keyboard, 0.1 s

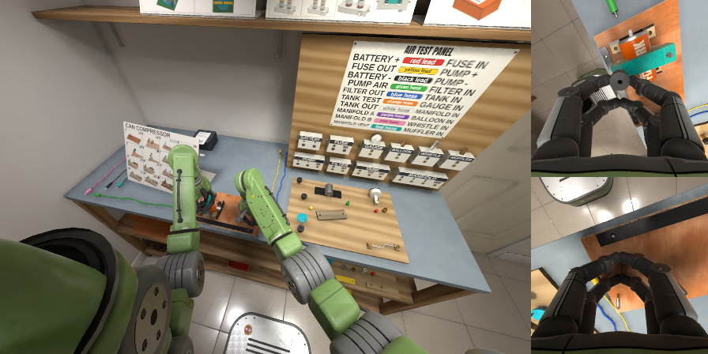R -54 706 393, -1 100 0, -87 -1 49, 0, tips 18 -4 145, 18 5 145, -18 5 145, -18 -4 145. L -240 613 404, 0 100 1, 61 0 79, 20, tips 18 18 147, 18 -18 147, -18 -5 142, -18 7 142. Base. Camera 738, 0 74 67, 100 0 0

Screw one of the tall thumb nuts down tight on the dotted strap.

L> d1 q2 x13 thumb 1 8 3 index 0 -10 4 middle 0 -3 2 ring 0 3 2
